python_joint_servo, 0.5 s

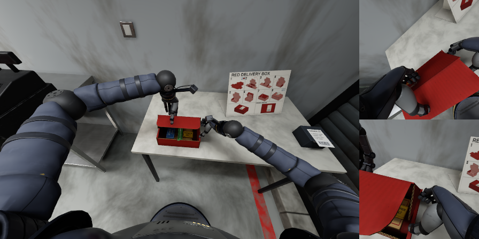R joints 36 41 -55 109 31 -55 75, 542 -91 95, 3 50 -87, 100 -9 -1, 70, tips 15 4 125, 20 89 126, 4 90 125, -13 90 122, -27 92 108. L joints 83 27 -85 95 70 -86 65, 533 62 197, -37 2 -93, -93 5 37, 72, tips 15 -3 124, 21 -91 126, 4 -90 125, -13 -91 122, -28 -92 108. Torso joints 737. Base. Camera 128 5 646, 66 4 -75, 6 -100 0
right.servo_j([0.636, 0.721, -0.962, 1.905, 0.548, -0.965, 1.301])
right.gripper.move(0.070)
right.move_thumb(0.015, 0.004, 0.125)
right.move_index(0.020, 0.089, 0.126)
right.move_middle(0.004, 0.090, 0.125)
right.move_ring(-0.013, 0.090, 0.122)
right.move_little(-0.027, 0.092, 0.108)
left.servo_j([1.456, 0.471, -1.483, 1.659, 1.227, -1.500, 1.131])
left.gripper.move(0.072)
left.move_thumb(0.015, -0.003, 0.124)
left.move_index(0.021, -0.091, 0.126)
left.move_middle(0.004, -0.090, 0.125)
left.move_ring(-0.013, -0.091, 0.122)
left.move_little(-0.028, -0.092, 0.108)
torso.move(0.737)
base.move(0.000, 0.000, 0.000)

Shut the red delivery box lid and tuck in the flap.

right.servo_j([0.618, 0.704, -0.971, 1.871, 0.527, -0.936, 1.295])
right.move_index(0.021, 0.089, 0.126)
left.servo_j([1.455, 0.473, -1.482, 1.656, 1.228, -1.497, 1.126])
left.move_thumb(0.015, -0.004, 0.124)
left.move_middle(0.004, -0.091, 0.125)
